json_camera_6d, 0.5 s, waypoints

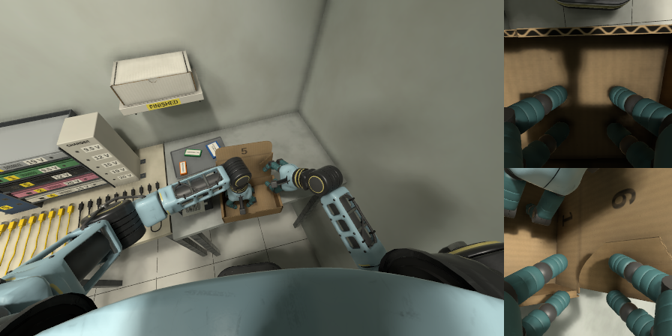R 68 27 647, -53 -2 85, -17 -98 -13, 34, tips 19 -25 131, 19 25 131, -19 25 131, -19 -25 131. L -42 130 704, 0 54 84, -99 13 -8, 34, tips 19 25 131, 19 -25 131, -19 -25 131, -19 25 131. Base. Head -7 57. Camera 1480, 0 -54 -84
{"right": {"position": [0.068, 0.027, 0.647], "rotation": [-0.830, 0.218, -0.514, -0.173, -0.976, -0.134], "gripper": 0.034, "thumb": [0.019, -0.025, 0.131], "index": [0.019, 0.025, 0.131], "middle": [-0.019, 0.025, 0.131], "ring": [-0.019, -0.025, 0.131]}, "left": {"position": [-0.042, 0.130, 0.704], "rotation": [0.156, 0.833, -0.531, -0.988, 0.134, -0.080], "gripper": 0.034, "thumb": [0.019, 0.025, 0.131], "index": [0.019, -0.025, 0.131], "middle": [-0.019, -0.025, 0.131], "ring": [-0.019, 0.025, 0.131]}, "base": [0.000, 0.000, 0.000], "head": [-0.117, 1.001]}

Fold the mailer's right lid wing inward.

{"right": {"position": [0.078, 0.052, 0.631], "rotation": [-0.744, 0.411, -0.528, -0.400, -0.906, -0.141], "gripper": 0.037, "thumb": [0.019, -0.024, 0.130], "index": [0.019, 0.030, 0.132], "middle": [-0.019, 0.026, 0.131], "ring": [-0.019, -0.023, 0.130]}, "left": {"position": [-0.044, 0.138, 0.713], "rotation": [0.161, 0.831, -0.532, -0.987, 0.137, -0.085], "gripper": 0.036, "thumb": [0.019, 0.025, 0.132], "index": [0.019, -0.027, 0.132], "middle": [-0.019, -0.026, 0.132], "ring": [-0.019, 0.030, 0.132]}, "base": [0.000, 0.000, 0.000], "head": [-0.117, 1.001]}
